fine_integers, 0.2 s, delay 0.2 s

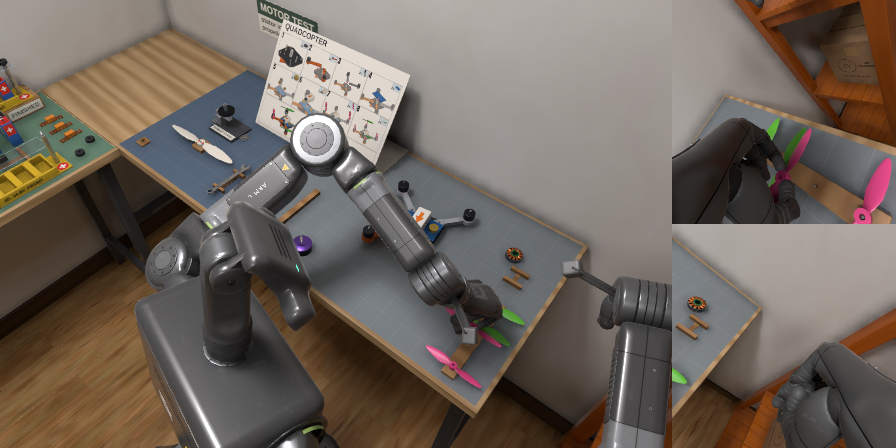R 620 -261 166, 0 1 -100, 96 27 0, 0, tips 21 44 80, 18 48 125, 6 43 74, -10 40 66, -22 39 60. L 486 -111 49, 0 0 -100, -95 31 0, 3, tips 18 -33 107, 18 -58 108, 6 -44 67, -10 -42 59, -22 -41 54. Base. Camera -11 -362 935, 37 54 -76, 82 -57 0
61978,-26119,16610,-18908,-24999,-47,0,2067,4446,8010,1758,4768,12451,612,4344,7400,-982,4006,6612,-2232,3891,5956,48623,-11053,4932,18458,-25410,-53,312,1782,-3305,10659,1826,-5807,10822,621,-4429,6678,-984,-4159,5942,-2161,-4066,5372,0,0,0

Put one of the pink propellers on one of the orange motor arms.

61971,-26131,16606,-18907,-24999,-57,0,2063,4458,8015,1779,4686,12448,570,4394,7404,-978,3997,6652,-2211,3832,5992,48660,-10588,7370,18289,-25531,-79,0,1781,-3513,10543,1864,-5510,10689,620,-4436,6701,-990,-4177,5943,-2100,-3991,5388,-1,-8,0
